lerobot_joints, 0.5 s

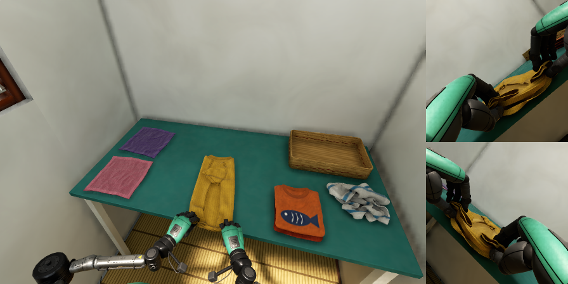R joints 87 54 -70 128 6 -42 70, 615 -25 817, 60 36 -72, 62 36 70, 0, tips 18 45 121, 22 60 126, 4 58 126, -13 51 122, -28 53 109. L joints 93 64 -78 136 -2 -57 83, 611 101 818, 69 -18 -70, -68 18 -71, 0, tips 17 -48 121, 21 -61 126, 3 -59 125, -13 -54 121, -28 -55 109. Torso joints 53. Base. Camera 172 -152 1651, 74 26 -62, 30 -95 -4
{"right_j1.pos": 86.8, "right_j2.pos": 54.3, "right_j3.pos": -70.5, "right_j4.pos": 128.0, "right_j5.pos": 6.0, "right_j6.pos": -42.4, "right_j7.pos": 70.1, "right_grip.pos": 0, "right_thumb_x.pos": 18.0, "right_thumb_y.pos": 44.9, "right_thumb_z.pos": 121.2, "right_index_x.pos": 21.5, "right_index_y.pos": 60.1, "right_index_z.pos": 126.4, "right_middle_x.pos": 4.0, "right_middle_y.pos": 58.1, "right_middle_z.pos": 125.5, "right_ring_x.pos": -13.0, "right_ring_y.pos": 51.5, "right_ring_z.pos": 122.3, "right_little_x.pos": -27.7, "right_little_y.pos": 53.3, "right_little_z.pos": 109.2, "left_j1.pos": 92.9, "left_j2.pos": 63.6, "left_j3.pos": -78.4, "left_j4.pos": 135.6, "left_j5.pos": -2.4, "left_j6.pos": -56.7, "left_j7.pos": 83.4, "left_grip.pos": 0, "left_thumb_x.pos": 17.1, "left_thumb_y.pos": -47.6, "left_thumb_z.pos": 120.6, "left_index_x.pos": 21.3, "left_index_y.pos": -60.8, "left_index_z.pos": 125.8, "left_middle_x.pos": 3.4, "left_middle_y.pos": -58.7, "left_middle_z.pos": 124.9, "left_ring_x.pos": -12.9, "left_ring_y.pos": -53.6, "left_ring_z.pos": 121.2, "left_little_x.pos": -27.7, "left_little_y.pos": -55.2, "left_little_z.pos": 109.3, "t1.pos": 53.0, "forward.pos": 0.0, "left.pos": 0.0, "turn_left.pos": 0.0}

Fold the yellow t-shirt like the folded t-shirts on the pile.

{"right_j1.pos": 93.0, "right_j2.pos": 52.7, "right_j3.pos": -71.4, "right_j4.pos": 125.2, "right_j5.pos": 17.8, "right_j6.pos": -44.0, "right_j7.pos": 65.0, "right_grip.pos": 0, "right_thumb_x.pos": 21.0, "right_thumb_y.pos": 75.9, "right_thumb_z.pos": 102.2, "right_index_x.pos": 19.4, "right_index_y.pos": 31.9, "right_index_z.pos": 113.7, "right_middle_x.pos": 4.7, "right_middle_y.pos": 45.2, "right_middle_z.pos": 119.2, "right_ring_x.pos": -12.9, "right_ring_y.pos": 50.8, "right_ring_z.pos": 122.1, "right_little_x.pos": -27.7, "right_little_y.pos": 52.3, "right_little_z.pos": 109.3, "left_j1.pos": 96.9, "left_j2.pos": 62.5, "left_j3.pos": -76.6, "left_j4.pos": 133.3, "left_j5.pos": 9.1, "left_j6.pos": -56.9, "left_j7.pos": 79.0, "left_grip.pos": 0, "left_thumb_x.pos": 20.5, "left_thumb_y.pos": -77.6, "left_thumb_z.pos": 102.6, "left_index_x.pos": 19.2, "left_index_y.pos": -34.8, "left_index_z.pos": 114.8, "left_middle_x.pos": 4.4, "left_middle_y.pos": -47.7, "left_middle_z.pos": 119.9, "left_ring_x.pos": -12.9, "left_ring_y.pos": -52.5, "left_ring_z.pos": 121.2, "left_little_x.pos": -27.7, "left_little_y.pos": -54.9, "left_little_z.pos": 109.3, "t1.pos": 53.0, "forward.pos": 0.0, "left.pos": 0.0, "turn_left.pos": 0.0}
